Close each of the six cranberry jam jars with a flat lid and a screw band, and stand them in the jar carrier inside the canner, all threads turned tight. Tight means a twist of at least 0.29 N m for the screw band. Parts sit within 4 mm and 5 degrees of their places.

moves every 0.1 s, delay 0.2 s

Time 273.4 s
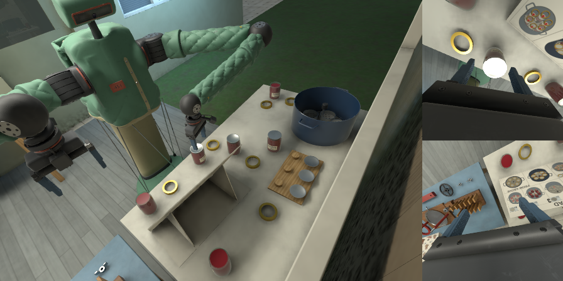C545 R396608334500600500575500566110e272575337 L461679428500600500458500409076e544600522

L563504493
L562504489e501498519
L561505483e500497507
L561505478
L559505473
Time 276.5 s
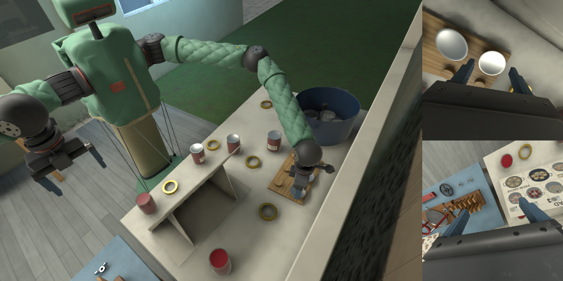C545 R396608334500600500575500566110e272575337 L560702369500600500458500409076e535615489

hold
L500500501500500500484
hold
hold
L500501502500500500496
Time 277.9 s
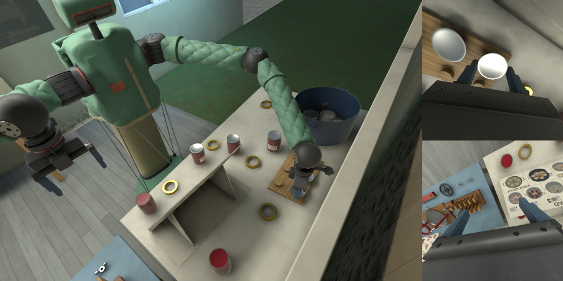C545 R397608334500600500575500566110e272575337 L560702369500600500458500409062e535616488

L454485465e483494466
Re504500499 L449486462e479493462
L448485461e476493460
L449483461e474493461
L447488462e471497458
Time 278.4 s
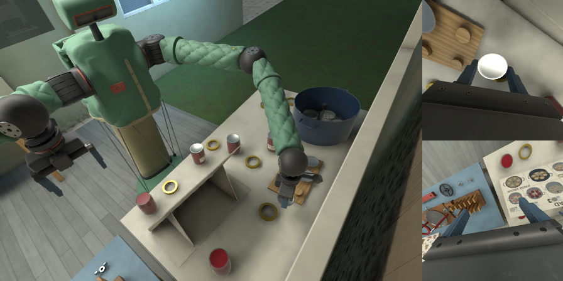C545 R396609334500600500575500566110e272576337 L544693355500600500458500409062e529611476

L448487461e469499460
L448484460e465496456
L448487462e463498459
L447484461e459495458
L448486462e455497457
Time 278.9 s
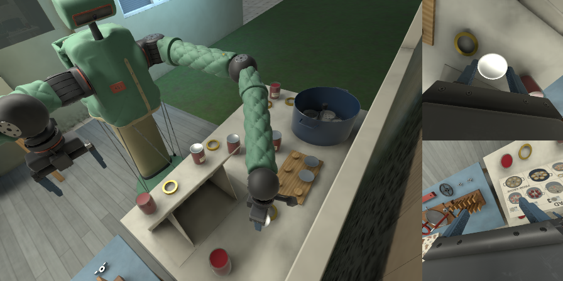C545 R396609334500600500575500566110e272575337 L514684331500600501458501409062e515608455

L451487463e453498460
L458488468e456500466
L466491476e462500472
L477494484
L486496491
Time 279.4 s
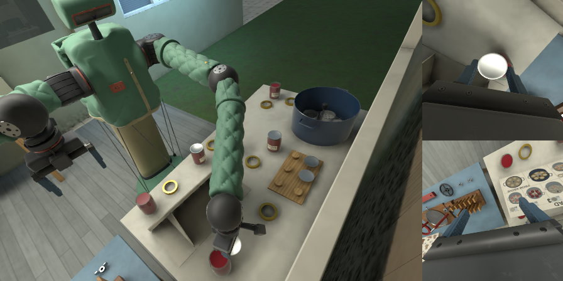C545 R396608334500600500575500566110e273575337 L490677311500600500458500409062e494606435

L493498497
hold
hold
hold
hold
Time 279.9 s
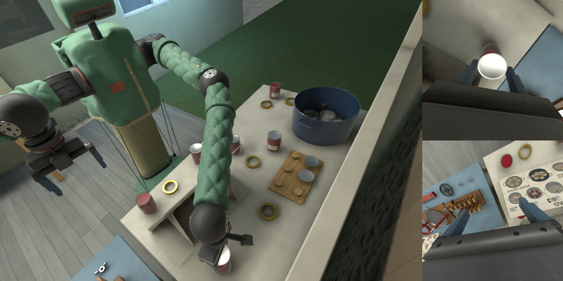C545 R396608334500600500575500566110e273575337 L481674304500600500458500409062e487606429

hold
hold
L501500502
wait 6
L497507504
L494515506
L494522506
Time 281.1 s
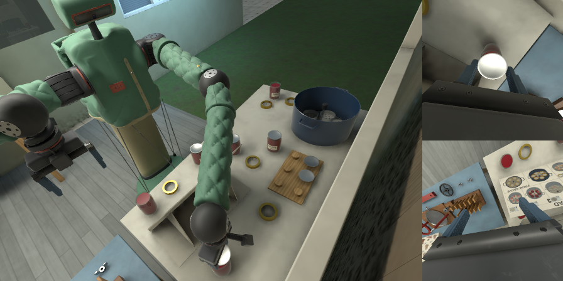C545 R396608334500600500575500566110e273575337 L481675304500600500458500409062e487606430

L495523505
L497521503
L499516502e492507495
L500508502
L500502502499500500514
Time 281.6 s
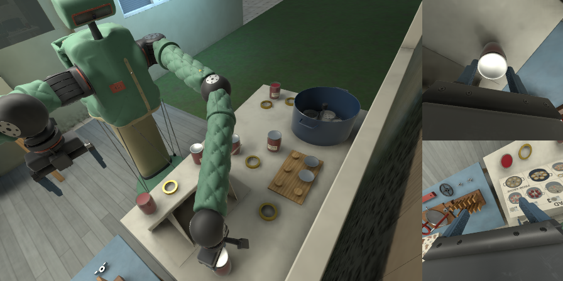C545 R397608334500600500575500566110e273575337 L479686305500600500458500409062e488611430

hold
L500500501500500500500
L500500501
hold
hold
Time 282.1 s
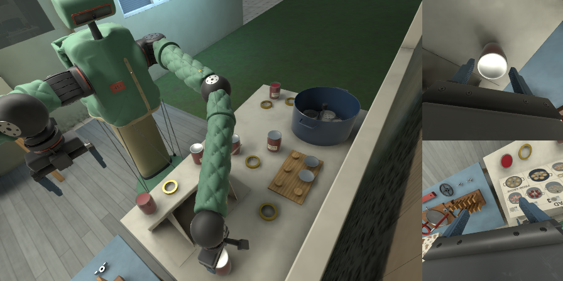C545 R397608334500600500575500566110e273575337 L479687305500600500458500409076e488612430

hold
L501492502
L502485503
L506481507
L513482513500499500500
L525488522
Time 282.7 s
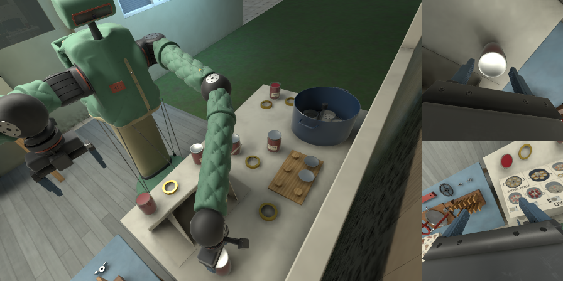C545 R396608334500600500575500566110e273575337 L479684305500600500458500409076e489610431

L537496530500499500500e531493524
L544503537500499500500e536496530
L547504539500498500500e536496533
L550506541e535498534
L548505541500498501500
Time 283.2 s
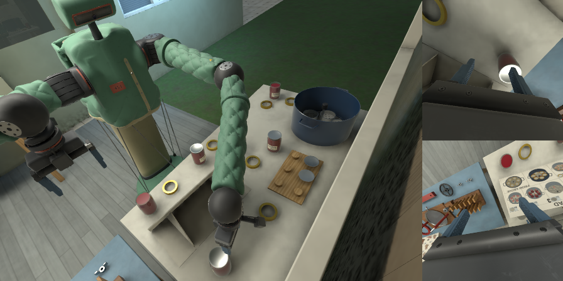C545 R397608334500600500575500566110e273575337 L493679318501600500459500409076e504606443

L549505541500497501500
L550504541500497500500e529500535
L549505541501498500500e525498534
L550505542501498500500e523500535
L550505542500498500500e522502535
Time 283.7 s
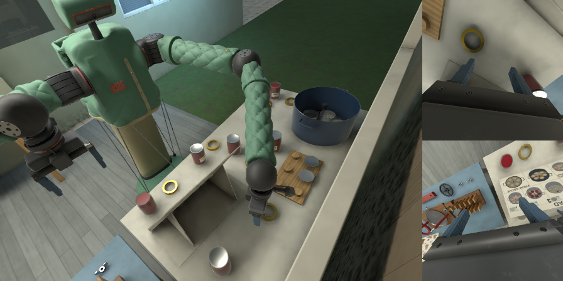C545 R397608334500600500575500566110e272575337 L519682340500600499463499407076e522605465

L549505540500497500500e519501534
L549505540e517500532
L550506541500498500500e516501532
L549505541500498500500
L549504540500498500500
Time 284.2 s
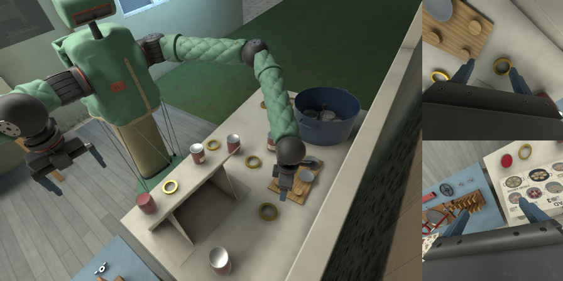C545 R397608334500600500575500566110e272575337 L545685362500600500467500406076e534605486

L545505538500498500500e510502527
L539508534e508501521
Re504497499 L530513525
L521518517500499500500
L511516509
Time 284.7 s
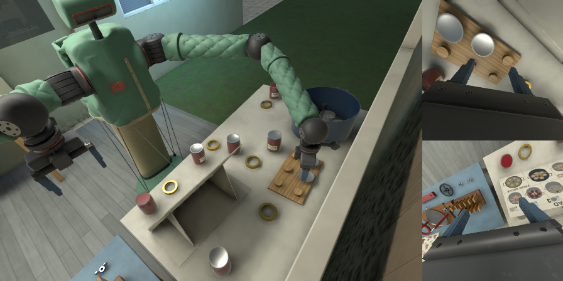C545 R397608334500600500575500566110e272575337 L569687383500600500470500405076e540606503

L504515506
L500507502
L500502501
hold
hold
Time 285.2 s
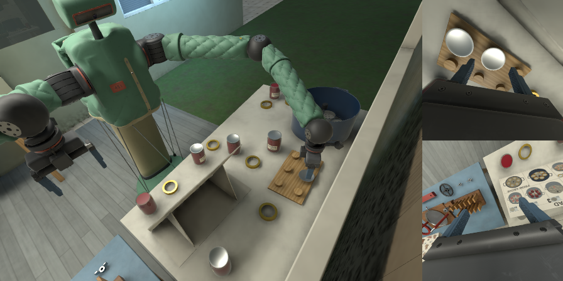C545 R397608334500600500575500566110e272575337 L575695388500600500471500404076e541610506

hold
hold
L499500501
L499500500
L499500500
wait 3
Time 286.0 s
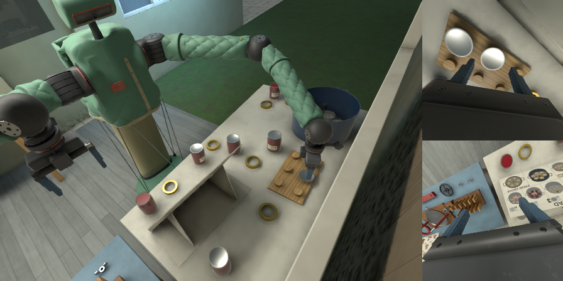C545 R397608334500600500575500566110e272575337 L574695387500600500471500404076e541610505

L500506501
L500512501
L500519500501500500500
L500522500
L499518500
L500512501
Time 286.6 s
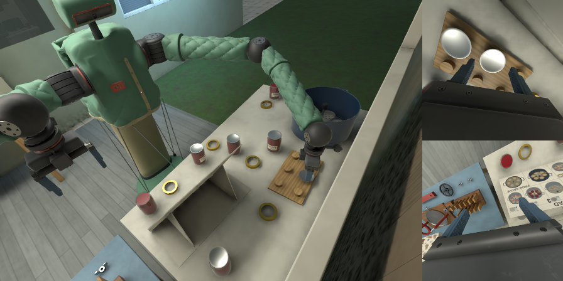C545 R397608334500600500575500566110e272575337 L574699387500600500471500404076e540612504

hold
L499502501
L499500501500500500484
hold
hold
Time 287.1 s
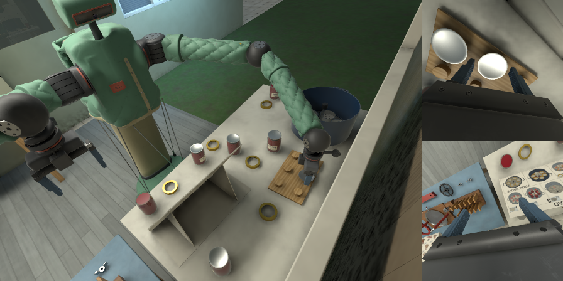C545 R397608334500600500575500566110e272575337 L574705387500600501471501404076e540615503

L500500500499500500496
hold
hold
hold
hold
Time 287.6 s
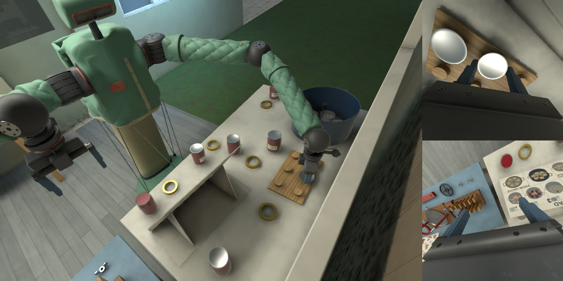C545 R397608334500600500575500566110e272575337 L574705387500600500471500404062e540615503

L500493502
L500485504
L500473512
L500465524e508478524
L502461538
L503461547
L503462553
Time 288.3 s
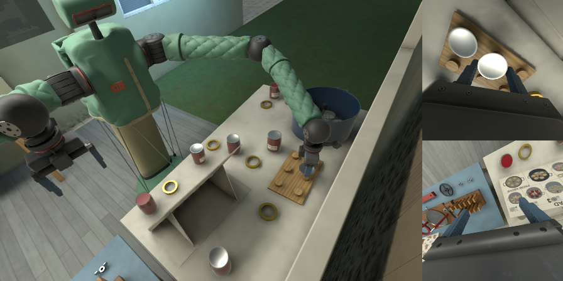C545 R397608334500600500575500566110e272575337 L574694392500600500471500404062e542609511

L502462554
L502464556e504482552
L503468557e501484554
L503476561e499491555
L503484563e496495557
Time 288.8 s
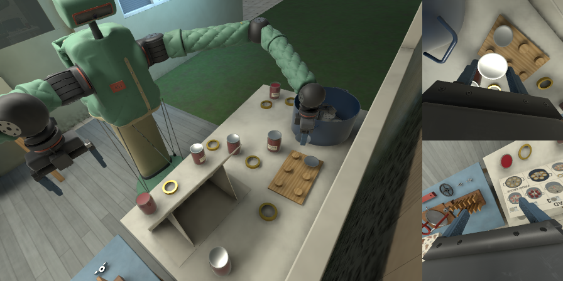C545 R397608334500600500575500566110e272575337 L575674418501600499471500404062e546599540

L503490566
L503495567
L503499567
L503500567501500500500
L502501566e483504554
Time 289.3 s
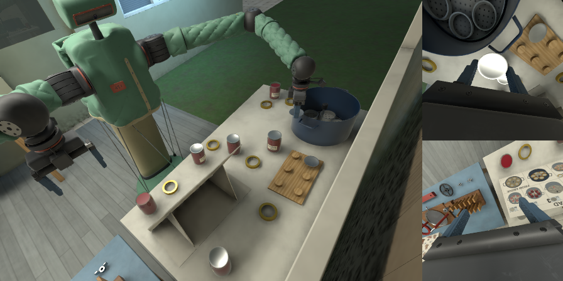C545 R397608334500600500575500566110e272575337 L576665451500600500471500404062e542598572

L502501566e480503554
L502502564
L502504565
L503507566
L503510565
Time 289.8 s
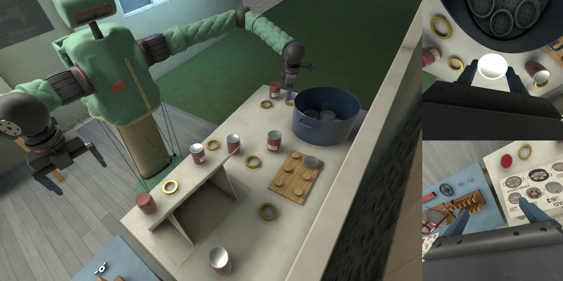C545 R397608335500600500575500566110e272575337 L576665486501600500471500404062e530601603

L502511564
L502511565
L502510562
L502509559e468510535
L501508551
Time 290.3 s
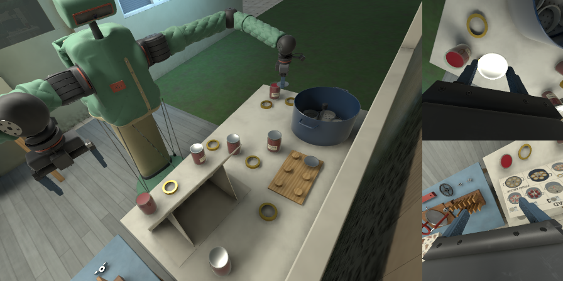C545 R397608335500600500575500566110e273575337 L577670518500600500471500404062e513607629

L501507540
L500505529
L500503517
L499501508
hold
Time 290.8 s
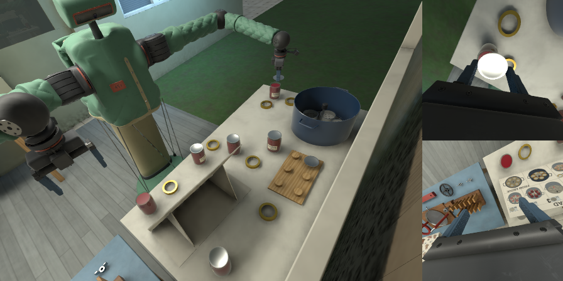C545 R397608335500600500575500566110e273575337 L577674545500600500471500404062e499611643

hold
L499500500
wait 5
L498500499
hold
hold
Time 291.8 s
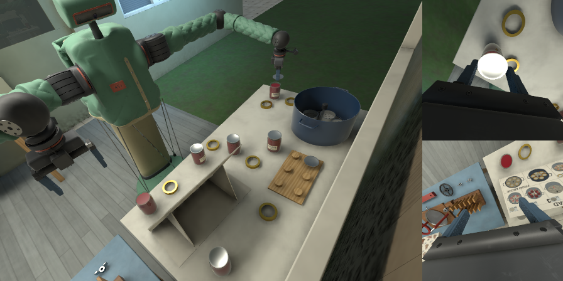C545 R397608335500600500575500566110e273575337 L577674548500600500471500404062e497611644

hold
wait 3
L496507502
L493515503
L492522503
L494524502
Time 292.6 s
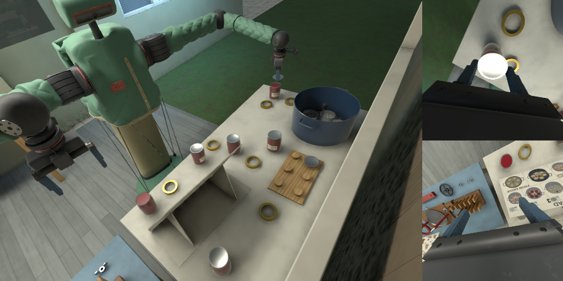C545 R397608335500600500575500566110e273575337 L577675547500600500471500404062e497611644

L496521502e499503501
L498515501
L499508500
L499503500500500500513
hold
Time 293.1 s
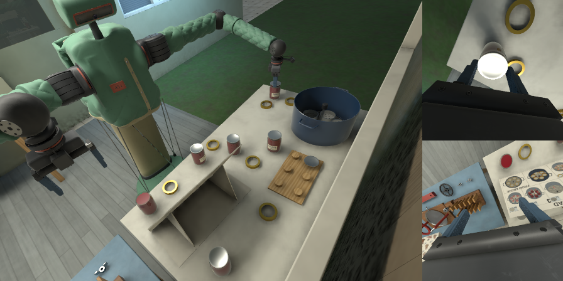C545 R397608335500600500575500566110e273575337 L575686549500600500471500404062e497611645

hold
hold
hold
hold
L499492499
L499485498
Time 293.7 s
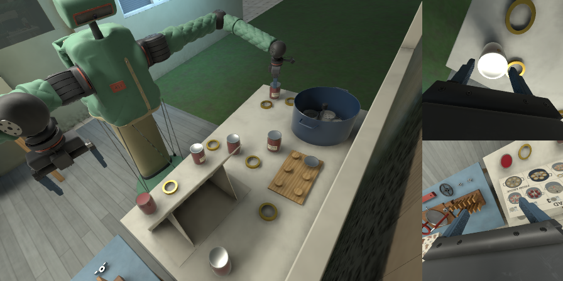C545 R397608335500600500575500566110e273575337 L575687549500600500471500404075e497611645

L499478491
L500475481
L501478464
L501483450
L502486440
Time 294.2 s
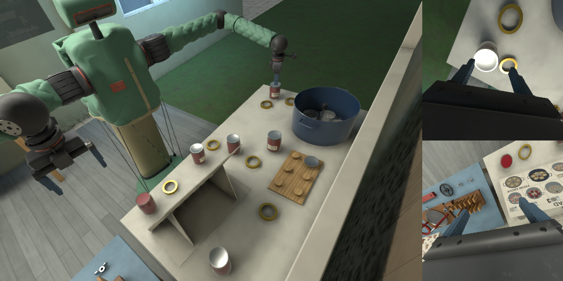C545 R397608335500600500575500566110e273575337 L575677542500600500471500404075e499611643

L502486437
L502486437
L501486437499500500500
Re502499499 L502486436e533487449
L502488437e530484447
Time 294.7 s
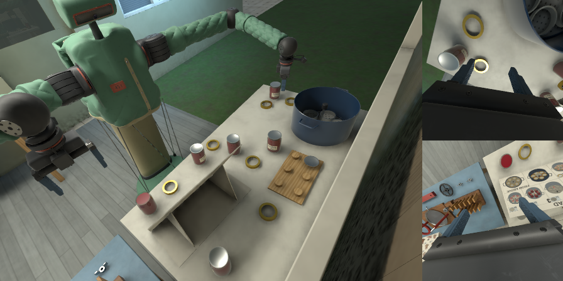C545 R397608335500600500575500566110e273575337 L578670510500600501471501404075e517606624

L502491436
L501497436
L502499435
L502500436
L502500436e517490439
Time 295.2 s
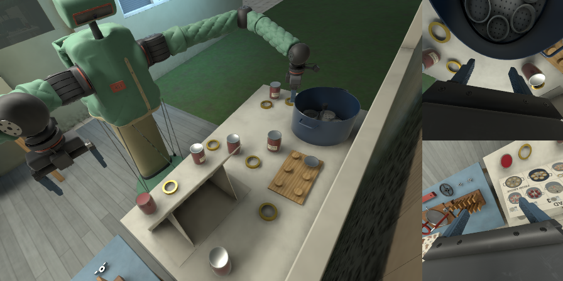C545 R397608334500600500575500566110e273575337 L580665480500600500471500404075e534600596

L502500437
L502499437
L502501437
L502503435e505497433
L502507438e502498433
